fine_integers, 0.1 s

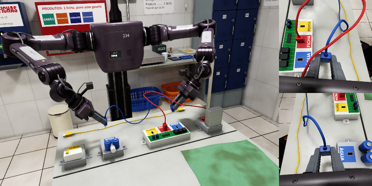R 465 -167 104, -3 66 -75, 100 7 3, 21. L 460 173 105, -7 -66 -75, -99 10 0, 21. Base. Camera 1199 -200 520, -89 24 -39, 28 96 -5
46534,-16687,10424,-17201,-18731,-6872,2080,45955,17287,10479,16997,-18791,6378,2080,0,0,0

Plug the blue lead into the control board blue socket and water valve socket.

50298,-16235,9667,-17108,-17989,-7576,0,49821,16298,9722,17112,-17809,7239,0,-1,-4,0
